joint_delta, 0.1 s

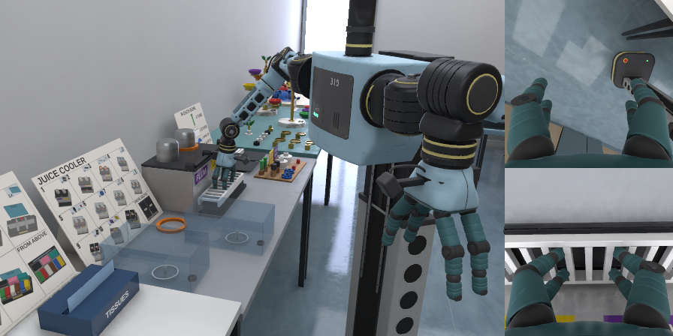R joints 75 106 -124 98 -97 36 119, 226 -579 66, 9 -7 -99, 56 83 0, 59, tips 18 -38 131, 19 38 131, -19 38 131, -19 -38 131. L joints 85 124 -72 119 -81 101 -94, 235 527 378, 0 0 -100, 0 -100 0, 112, tips 19 66 131, 19 -66 131, -19 -66 131, -19 66 131. Torso joints 746. Base. Camera 619 937 677, -30 -90 -33, -95 31 2

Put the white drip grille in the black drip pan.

R503500499494518498482485t500522496i500465490m500465491r500534491 B500500500
